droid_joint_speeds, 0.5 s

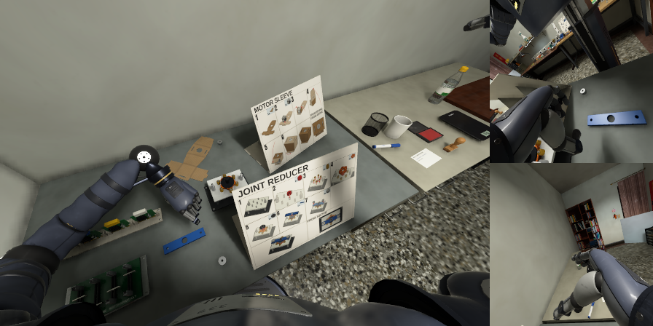R joints 47 86 -6 131 35 -93 119, 470 -468 584, 91 -5 -40, 8 -95 31, 96, tips 15 -12 123, 21 106 124, 4 106 125, -13 107 122, -28 104 102. L joints 30 43 -40 106 99 -98 -84, 349 158 109, -11 -14 -98, 66 73 -18, 35, tips 15 -12 111, 15 -81 111, 6 -44 75, -10 -40 66, -22 -39 59. Torso joints 671. Base. Camera 125 -5 654, 62 -4 -79, -6 -100 0

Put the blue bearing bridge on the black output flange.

[0.00, 0.00, 0.00, 0.00, 0.00, 0.00, 0.00, 0.00, 0.000, 0.000, 0.000, 0.000, 0.000, 0.000, 0.000, 0.000, 0.000, 0.000, 0.000, 0.000, 0.000, 0.000, 0.000, 0.05, 0.08, -0.37, 0.09, -0.27, -0.07, -0.46, 0.63, 0.000, 0.000, 0.000, 0.000, 0.000, 0.000, 0.000, 0.000, 0.000, 0.000, 0.000, 0.000, 0.000, 0.000, 0.000, -0.001, 0.000, 0.000, 0.000]
